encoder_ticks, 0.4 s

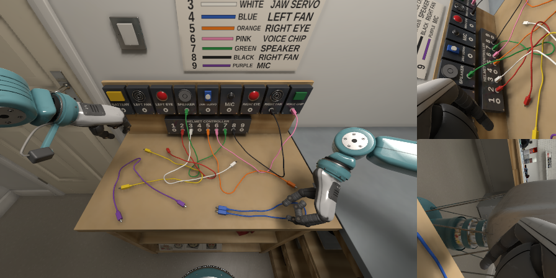R joints 93 72 -100 119 130 -78 -149, 315 -221 71, 7 58 -81, -99 12 0, 11, tips 15 28 125, 15 66 125, 6 43 74. L joints 137 73 -121 130 75 -49 1, 490 268 196, 34 24 -91, -58 81 0, 11, tips 15 -28 124, 15 -65 126, 7 -43 74. Torso joints 237. Base. Head 0 46. Camera 178 0 493, 70 0 -72, 0 -100 0
3103,2862,907,3397,3528,1160,350,11,15,28,125,15,66,125,6,43,74,3610,2878,670,3525,2900,1485,2060,11,15,-28,124,15,-65,126,7,-43,74,237,0,0,2048,2048,2570

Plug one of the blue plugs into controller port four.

3104,2849,868,3388,3518,1181,325,11,15,28,125,15,66,125,6,43,74,3609,2878,670,3525,2899,1486,2060,11,15,-29,125,15,-65,126,7,-43,74,238,0,0,2048,2049,2570
